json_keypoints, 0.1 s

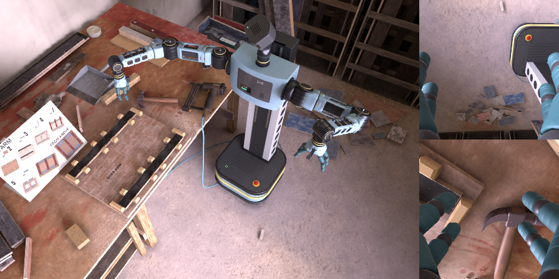R 420 -656 923, 0 0 -100, -78 -62 0, 65, tips 19 -41 131, 19 40 131, -19 41 131, -19 -41 131. L 310 422 1043, 0 0 -100, 0 -100 0, 112, tips 19 66 131, 19 -66 131, -19 -66 131, -19 66 131. Base. Camera 1270 549 2382, -48 -34 -81, -57 82 -1
{"right": {"points": [419.5, -656.4, 1043.5, 452.8, -630.2, 923.5, 386.3, -682.7, 923.5], "thumb": [18.6, -40.5, 131.1], "index": [18.6, 40.5, 130.9], "middle": [-18.6, 40.6, 131.2], "ring": [-18.6, -40.6, 131.1]}, "left": {"points": [310.0, 421.8, 1162.6, 309.6, 355.8, 1042.7, 309.6, 487.5, 1042.6], "thumb": [18.6, 66.0, 131.1], "index": [18.6, -66.1, 131.0], "middle": [-18.6, -66.1, 131.0], "ring": [-18.6, 66.0, 131.1]}, "base": [0.0, 0.0, 0.000]}

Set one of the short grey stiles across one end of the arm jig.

{"right": {"points": [419.6, -656.5, 1043.3, 452.9, -630.2, 923.3, 386.4, -682.8, 923.3], "thumb": [18.6, -40.1, 131.1], "index": [18.6, 40.0, 131.0], "middle": [-18.6, 40.3, 131.5], "ring": [-18.6, -40.1, 130.8]}, "left": {"points": [309.7, 421.6, 1162.7, 309.5, 355.6, 1042.8, 309.5, 487.3, 1042.7]}, "base": [1.7, -30.3, -0.125]}
